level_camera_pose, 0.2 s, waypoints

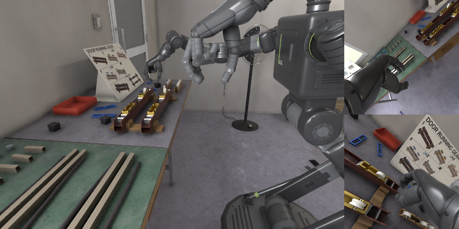R -103 245 1069, -3 100 1, -99 -3 13, 24, tips 15 28 124, 23 67 125, 7 67 126, -10 40 66, -21 39 59. L 75 90 403, 0 100 1, 95 0 -32, 33, tips 15 -23 124, 24 -71 125, 6 -71 125, -10 -40 66, -22 -39 60. Base. Camera 1196, -1 38 92, 100 3 0
R474561517497600501401497513024t500500500i500500500m500500500r500500500l500500500 L519523351500600501595500468033t500500500i500500500m500500500r500500500l500500500 B500500500

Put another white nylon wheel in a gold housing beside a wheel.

R481562530499600500401499515024 L519523351500600501595501468034t500501500m500499500
